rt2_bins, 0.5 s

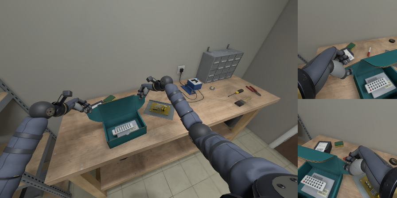R 709 -127 204, -5 57 -82, 98 17 6, 0, tips 15 40 124, 21 53 125, 4 52 124, -12 50 121, -28 51 110. L 657 178 223, 12 -56 -82, -98 -17 -3, 20, tips 15 -29 124, 21 -65 125, 4 -64 125, -12 -65 121, -27 -66 109. Base. Camera 132 -24 679, 73 -21 -64, -28 -96 0

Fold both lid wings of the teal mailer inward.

0 128 128 128 128 128 128 255 128 128 128 128 128 128 128 128 128 128 128 128 128 128 128 130 120 116 127 130 129 240 128 124 128 128 131 128 128 132 128 128 132 128 128 133 128 128 128 128
